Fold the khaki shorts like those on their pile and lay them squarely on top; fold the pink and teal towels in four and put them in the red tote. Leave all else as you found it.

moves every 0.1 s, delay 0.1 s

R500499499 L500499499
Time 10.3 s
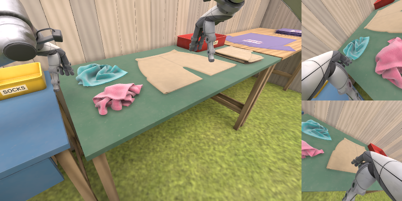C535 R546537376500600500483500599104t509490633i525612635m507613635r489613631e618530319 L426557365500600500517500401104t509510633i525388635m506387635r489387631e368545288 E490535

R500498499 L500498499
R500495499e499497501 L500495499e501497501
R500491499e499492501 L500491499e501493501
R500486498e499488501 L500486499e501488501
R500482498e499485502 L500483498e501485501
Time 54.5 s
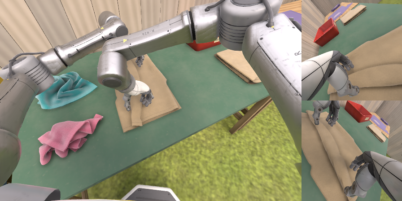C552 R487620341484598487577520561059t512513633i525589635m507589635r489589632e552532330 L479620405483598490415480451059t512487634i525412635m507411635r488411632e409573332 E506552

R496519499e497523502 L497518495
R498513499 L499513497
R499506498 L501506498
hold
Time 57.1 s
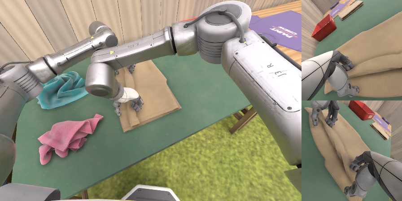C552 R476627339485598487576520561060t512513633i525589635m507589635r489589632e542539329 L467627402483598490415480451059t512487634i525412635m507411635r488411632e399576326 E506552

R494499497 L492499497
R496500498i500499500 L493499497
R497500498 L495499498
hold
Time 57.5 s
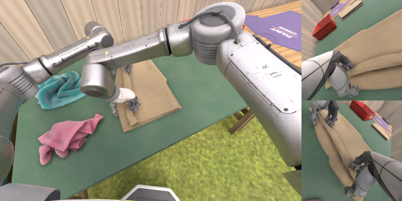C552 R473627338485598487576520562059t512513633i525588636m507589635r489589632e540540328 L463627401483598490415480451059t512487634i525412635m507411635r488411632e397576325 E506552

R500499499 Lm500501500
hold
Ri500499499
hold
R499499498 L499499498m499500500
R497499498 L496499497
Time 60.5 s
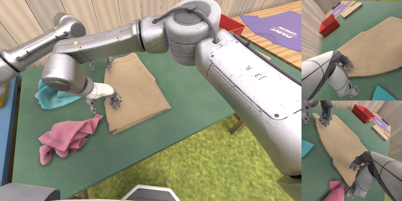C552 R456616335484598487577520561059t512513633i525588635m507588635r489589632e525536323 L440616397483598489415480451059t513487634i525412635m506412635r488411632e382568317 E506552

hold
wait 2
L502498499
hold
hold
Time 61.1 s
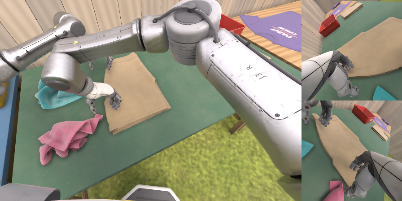C552 R456616335484598487577520561059t512513633i525588635m507588635r489589632e525536323 L440616397483598489415480451059t513487634i525412635m506412635r488411632e383568317 E506552

hold
R502495501501499499500t501504500i500496500m500497500r500496500 L501494499501499500500t501496500i500504500m500503500r500504500
R504490503502498499500t501505500i500495500m500495500r500495500 L502489499502497499500t501495500i500505500m500505500r500505500
R508483506503497498500i500495500m500495500r500495500 L503483499502494498500i500505500m500505500r500505500
R511479508503495497500t501504500i500496500m500495500r500495500 L503478499503492497500t501496500i500505500m500505500r500505500
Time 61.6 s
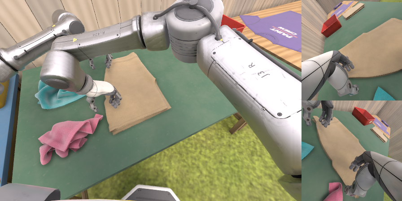C552 R458611337487599490575517564049t513517633i525583635m507583635r489584632e526533323 L441611398486599491418483445049t513482634i525417635m506417635r488416632e381567316 E506552

R514476510503494496500t501504500m500496500 L504475500503490496500t501496500m500504500
R517476511504494495500t500500501i500500501m499500500 L505476501504489495500t500493500i500504500m500502500
R521478512504495496500t500506500i500496500m500498500 L506481502503491496500t500501500i500501500m500501500
R523481511504495497500t500500501i500499500m500499500 L506486501502493498500t499500500i500501500m500501500
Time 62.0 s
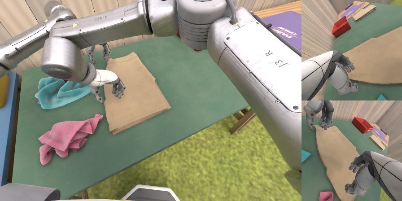C552 R464603342493600494571510570045t514520634i525581636m506581635r489581632e531524324 L442603399492599494425490434041t514477634i525421635m506419635r488419632e379565315 E506552

R525483511503495498500t500503500i500498500 L507488502501494499500i500499500m500501500
R526484511503495498500t500499500i500501500 L507488502501494500500m501500500
R527484511503496498500 L508489503501495500500m500499500
R527484511504496498500 L508490503501495499500
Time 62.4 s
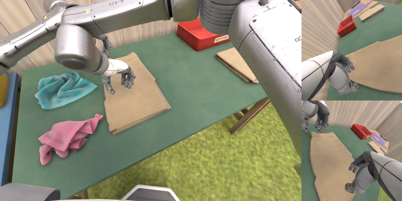C552 R475596347496600498566504575042t514521634i525580635m506580635r489581632e541517325 L445599400494600494431491428043t514479634i525420635m507420635r488419632e380564316 E506552

R528484512504495497500 L508490503501495499500
R530485513503495497500 L508490503501495500500
R531485514503496498500 L509490503501495500500
R532486514503496498500 L510491503501495500500
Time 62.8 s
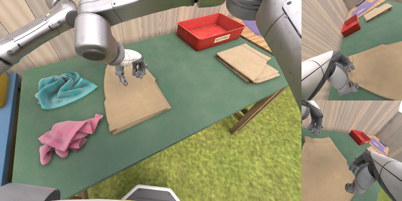C552 R489589354499600504560498580043t514521634i525580635m506580635r489581632e553511325 L449594402495600495437493422043t514479634i525420635m506419635r488419632e382563318 E506552

R533486514504495498500 L510491504501495499500
R534486515504495498500 L509492504501495499500
R535486515503496498500 L509492504501495500500
R536487516503496497500 L510493504501494500500
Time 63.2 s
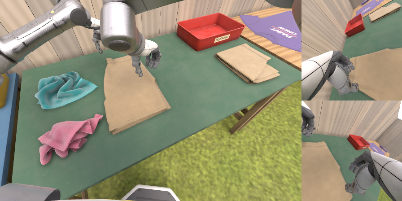C552 R501585360501600508555493583043t514521634i525580635m506580635r489581632e567506323 L452592404496600496442494418043t514479634i525420635m506419635r488419632e384562320 E506552

R537488517504496497500 L511493505501494500500
R538489517504495498500 L511493505501495499500
R539489517504495498500 L511493506501495499500
R541490518503496498500 L512494506502495500500
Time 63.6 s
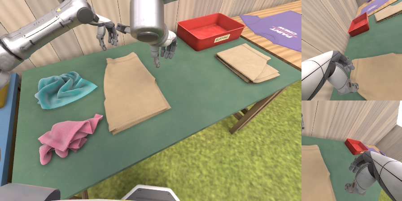C552 R517580368504599513548486587043t514521634i525580635m506580635r489581632e581502319 L456589407498600496449496414043t514479634i525420635m506419635r488419632e388562323 E506552

R542490519503496498500 L512494506502495500500
R543491519504495498500 L512495506501495500500
R544492519504495498500 L513496506501495499500
R545493521504496498500 L513496506501495499500
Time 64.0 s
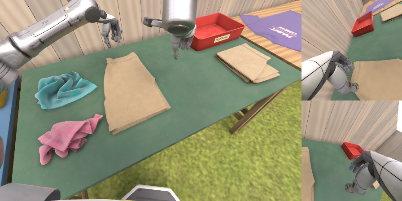C552 R537576378506598519541480589043t514521634i525580635m506580635r489581632e597502313 L462588410499600498457498410043t514479634i525420635m506419635r488419632e392562326 E506552

R546494521504496498500 L513496507501495500500
R548494521504496498500 L513496507501495500500
R549495522503496498500 L514497507501495500500
R549496522503495498500 L514497507501495500500
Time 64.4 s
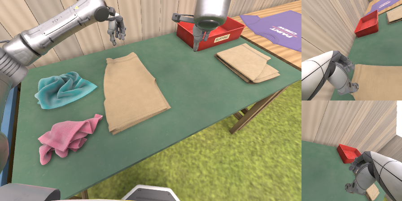C552 R555575386508597523535476590043t514521634i525580635m506580635r489581632e611504306 L466587413499600499463498407043t514479634i525420635m506419635r488419632e398562330 E506552

R546497521504496498500 L513498507501495499500
R541498518504497499500 L511498506501496499500
R530498514503497499500 L508499504501497500500
R521498510502498499500 L505499503501498500500
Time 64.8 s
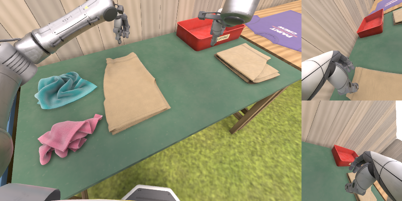C552 R571574394508596528530471591043t514521634i525580635m506580635r489581632e621507299 L471586416500600500468499405043t514479634i525420635m506419635r488419632e402563332 E506552

R511499504 L502499501
hold
hold
hold
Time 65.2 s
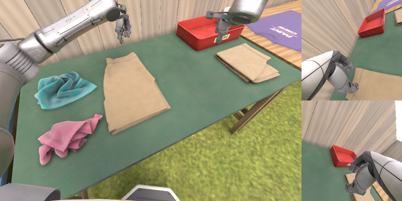C552 R575574396509595528529470591043t514521634i525580635m506580635r489581632e622507298 L472586417500600500469500405043t514479634i525420635m506419635r488419632e403563333 E506552

hold
R500499499
L499499499
R499499499
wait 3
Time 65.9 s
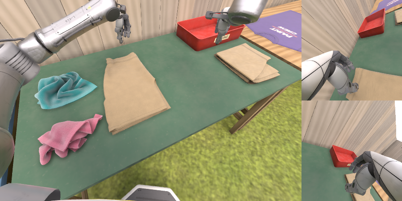C552 R574574396509595528529470591043t514521634i525580635m506580635r489581632e622507298 L471586417500600500469500405043t514479634i525420635m506419635r488419632e403563332 E506552

B500498503
B502491513
B504480527
B506470541
B509462552
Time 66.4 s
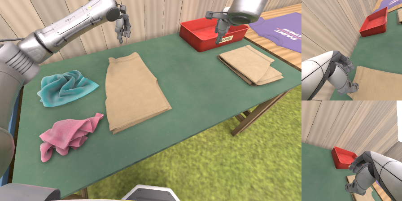C552 R575574396509595529529470591043t514521634i525580635m506580635r489581632e624507301 L472586417500600500469500405043t514479634i525420635m506419635r488419632e404563331 E506552

B511455562
B512450570
B513447575
B514445576
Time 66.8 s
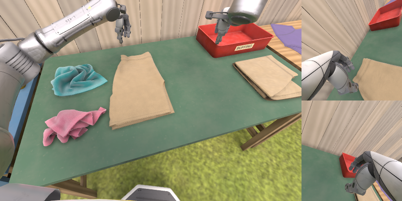C552 R574574396509595528529470591043t514521634i525580635m506580635r489581632e622507299 L471586417500600500469500405043t514479634i525420635m506419635r488419632e403563333 E506552

B513446575
B512450571
B511455564
B509461554
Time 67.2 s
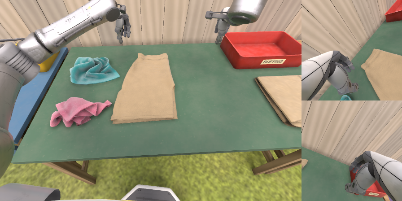C552 R574574396509595528529470591043t514521634i525580635m506580635r489581632e622507299 L471586417500600500469500405043t514479634i525420635m506419635r488419632e403563333 E506552

B507470542
B505479529
B502490514
hold
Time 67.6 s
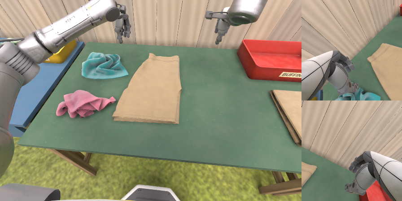C552 R574574396509595528529470591043t514521634i525580635m506580635r489581632e621507299 L471586417500600500469500405043t514479634i525420635m506419635r488419632e402563332 E506552

hold
hold
hold
R501500500
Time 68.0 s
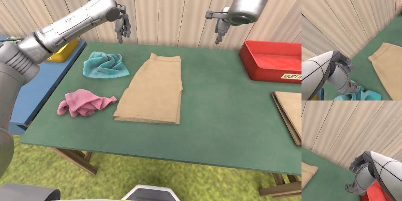C552 R574574396509595529529470591043t514521634i525580635m506580635r489581632e623507299 L471586417500600500469500405043t514479634i525420635m506419635r488419632e404563333 E506552

hold
hold
hold
E498499
E488494
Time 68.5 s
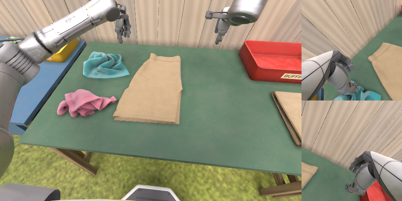C552 R574574396509595528529470591043t514521634i525580635m506580635r489581632e622507299 L471586417500600500469500405043t514479634i525420635m506419635r488419632e403563332 E506552

E477488
E475487
hold
hold
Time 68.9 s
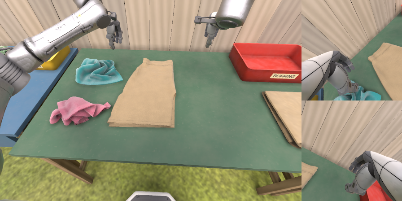C549 R559575401506595529521470593043t514521634i525580635m506580635r489581632e616508308 L455587413500600500478500403043t514479634i525420635m506419635r488419632e395564323 E501549

hold
hold
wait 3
R499500499
R496503497499500503500
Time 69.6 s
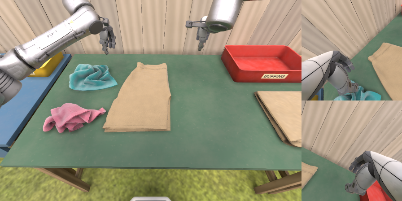C549 R557575402506596529520470593043t514521634i525580635m506580635r489581632e615508310 L453587412500600500479500402043t514479634i525420635m506419635r488419632e394564321 E500549

R489508495497500507500
R481514493494500513500e498509506
R472520490492500518500e497511508
R464522487490501524500e497515509
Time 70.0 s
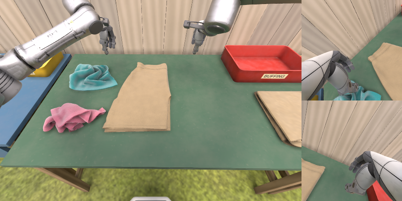C549 R547582398485597520525484595043t514521634i525580635m506580635r489581632e615511311 L453587412500600500479500402043t514479634i525420635m506419635r488419632e394564321 E500549

R456522485488502530500e498520510
R450520484485504535500e498524511
R446514484483507540500e498527511
R444506487481511545500e498530511
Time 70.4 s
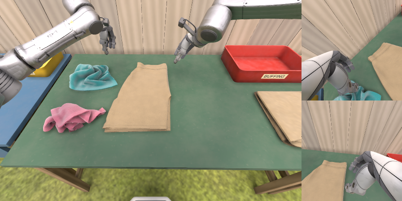C549 R524589392439579504532520593043t514521634i525580635m506580635r489581632e614519315 L453587412500600500479500402043t514479634i525420635m506419635r488419632e394563321 E500549

R446497494479515549500e498534511
R453486504477520553500e499537510
R462475515475526557500e499541509
R475462527471532562500e499538507
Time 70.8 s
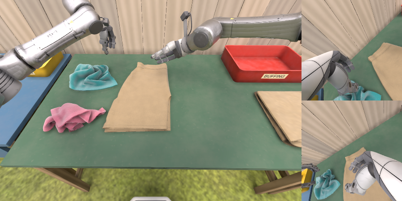C549 R503579396402516514521572567043t514521634i525580635m506580635r489581632e613533319 L453587412500600500479500402043t514479634i525420635m506419635r488419632e394564321 E500549

R491450538466537568500
R508444545463539570500
R522444547461538572500
R532450549461536574500
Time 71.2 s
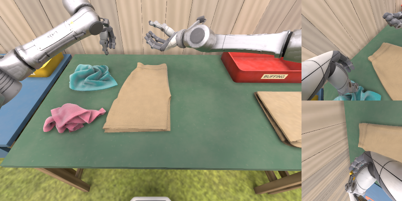C549 R507557415437457565467590527043t514521634i525580635m506580635r489581632e612542321 L453588412500600500479500402043t514479634i525420635m506419635r488419632e394564321 E500549

R541463550462534573500e488523509
R545479547463532571500e485521509 Le503501502
R546496540464531568500e483520510
R543514531465530565500e483519509
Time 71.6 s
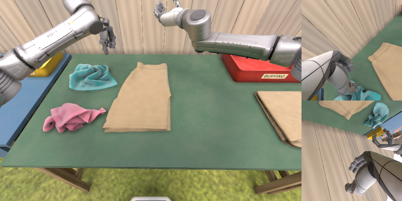C549 R529548436517481597408532522043t514521634i525580635m506580635r489581632e607548324 L453587412500600500479500402043t514479634i525420635m506419635r488419632e394563321 E500549

R538528521466529562500e483519509
R530536512467529558500e483517508
R521543503468528553500e484518506
R513545496470527547500e484516506
